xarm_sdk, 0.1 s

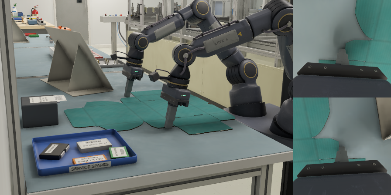R 586 -245 14, 22 0 -98, -1 -100 0, 0. L 586 173 14, 21 1 -98, 0 -100 -1, 0. Base. Camera 1065 1224 397, -35 -90 -25, -93 36 0
right.set_servo_cartesian([585.8, -245.0, 13.9, 179.8, -12.5, -0.3])
right.set_gripper_position(0)
left.set_servo_cartesian([586.3, 173.5, 13.9, -179.5, -12.0, -0.2])
left.set_gripper_position(0)
base.move(0.0, 0.0, 0.0)

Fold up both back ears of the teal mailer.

right.set_servo_cartesian([584.3, -240.1, 16.0, 180.0, -12.3, -0.3])
right.set_gripper_position(4)
left.set_servo_cartesian([586.4, 168.0, 16.0, -179.9, -12.1, -0.2])
base.move(0.0, -0.1, 0.0)
